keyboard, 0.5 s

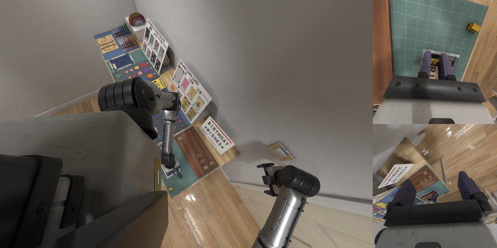R 356 607 -18, 0 100 0, 9 0 -100, 94. L -76 897 23, 22 91 -36, -86 0 -52, 19. Base. Head 85 68. Camera 1776, 0 93 38, 100 0 0

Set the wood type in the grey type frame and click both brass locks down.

L> a3 f17 w3 x6
